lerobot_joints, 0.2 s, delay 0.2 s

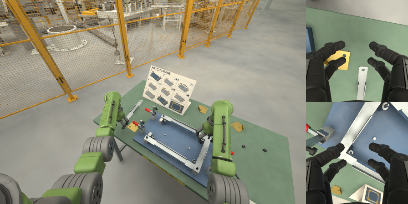R joints 10 -11 71 53 59 -146 -49, 502 -274 1016, 0 0 -100, -11 99 0, 46, tips 19 -31 147, 18 31 147, -18 31 147, -18 -31 146. L joints 8 30 25 40 39 -116 -81, 626 270 930, -1 0 -100, 38 93 0, 45, tips 18 31 146, 18 -30 146, -18 -31 146, -18 31 146. Torso joints 823. Base. Camera 116 5 1673, 71 5 -70, 6 -100 0
{"right_j1.pos": 10.4, "right_j2.pos": -11.5, "right_j3.pos": 70.5, "right_j4.pos": 52.8, "right_j5.pos": 58.5, "right_j6.pos": -145.8, "right_j7.pos": -48.5, "right_grip.pos": 36, "right_thumb_x.pos": 18.9, "right_thumb_y.pos": -31.1, "right_thumb_z.pos": 146.7, "right_index_x.pos": 18.4, "right_index_y.pos": 30.7, "right_index_z.pos": 146.8, "right_middle_x.pos": -18.4, "right_middle_y.pos": 30.6, "right_middle_z.pos": 146.6, "right_ring_x.pos": -18.4, "right_ring_y.pos": -30.7, "right_ring_z.pos": 146.5, "left_j1.pos": 7.6, "left_j2.pos": 29.9, "left_j3.pos": 24.6, "left_j4.pos": 40.0, "left_j5.pos": 38.9, "left_j6.pos": -116.2, "left_j7.pos": -80.9, "left_grip.pos": 36, "left_thumb_x.pos": 18.3, "left_thumb_y.pos": 30.6, "left_thumb_z.pos": 146.4, "left_index_x.pos": 18.4, "left_index_y.pos": -30.4, "left_index_z.pos": 146.3, "left_middle_x.pos": -18.4, "left_middle_y.pos": -31.0, "left_middle_z.pos": 146.3, "left_ring_x.pos": -18.4, "left_ring_y.pos": 31.1, "left_ring_z.pos": 146.5, "t1.pos": 823.2, "forward.pos": 0.0, "left.pos": 0.0, "turn_left.pos": 0.0}

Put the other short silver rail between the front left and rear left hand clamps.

{"right_j1.pos": 10.2, "right_j2.pos": -5.9, "right_j3.pos": 69.1, "right_j4.pos": 49.3, "right_j5.pos": 59.8, "right_j6.pos": -147.5, "right_j7.pos": -53.1, "right_grip.pos": 36, "right_thumb_x.pos": 18.9, "right_thumb_y.pos": -31.2, "right_thumb_z.pos": 146.7, "right_index_x.pos": 18.4, "right_index_y.pos": 30.8, "right_index_z.pos": 146.8, "right_middle_x.pos": -18.4, "right_middle_y.pos": 30.6, "right_middle_z.pos": 146.5, "right_ring_x.pos": -18.4, "right_ring_y.pos": -31.4, "right_ring_z.pos": 146.4, "left_j1.pos": 7.6, "left_j2.pos": 29.8, "left_j3.pos": 24.7, "left_j4.pos": 40.1, "left_j5.pos": 39.0, "left_j6.pos": -116.4, "left_j7.pos": -80.9, "left_grip.pos": 36, "left_thumb_x.pos": 18.3, "left_thumb_y.pos": 30.8, "left_thumb_z.pos": 146.4, "left_index_x.pos": 18.4, "left_index_y.pos": -30.1, "left_index_z.pos": 146.2, "left_middle_x.pos": -18.4, "left_middle_y.pos": -31.1, "left_middle_z.pos": 146.3, "left_ring_x.pos": -18.4, "left_ring_y.pos": 30.9, "left_ring_z.pos": 146.5, "t1.pos": 823.2, "forward.pos": -0.1, "left.pos": 0.1, "turn_left.pos": 0.0}
